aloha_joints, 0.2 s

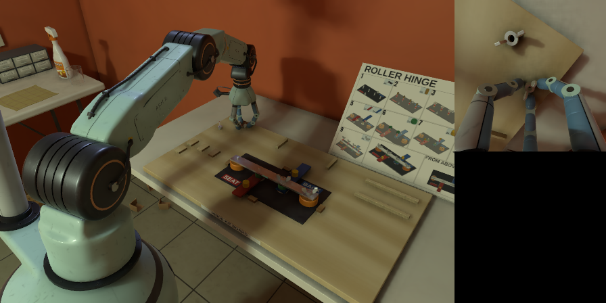R joints -16 66 41 -3 66 21, 647 194 36, 0 -1 -100, 100 -6 0, 27, tips 0 -22 147, 18 11 146, -19 11 147. Torso joints 279. Base. Camera -188 -453 650, 62 54 -57, 64 -77 -4
[-0.283, 1.151, 0.720, -0.046, 1.145, 0.361, 0.19, 0.000, -0.022, 0.147, 0.018, 0.011, 0.146, -0.019, 0.011, 0.147, 0.279, 0.000, 0.000, 0.000]

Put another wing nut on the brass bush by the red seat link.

[-0.283, 1.154, 0.718, -0.046, 1.143, 0.360, 0.18, 0.000, -0.019, 0.147, 0.017, 0.010, 0.146, -0.017, 0.010, 0.147, 0.279, 0.000, 0.000, 0.000]
